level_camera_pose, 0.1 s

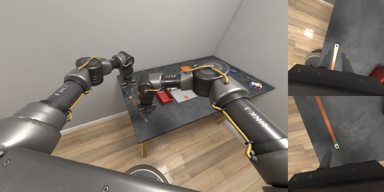R 13 568 343, 0 100 0, 92 0 40, 30. L -121 567 568, -1 100 0, 89 1 46, 30. Base. Camera 631, 0 74 68, 100 0 0
R503642336500600500592500540030 L470642392499600500589501546030 B500500500

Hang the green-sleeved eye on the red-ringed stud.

R503643336500600500591500541030 L470643392499600500588500547030
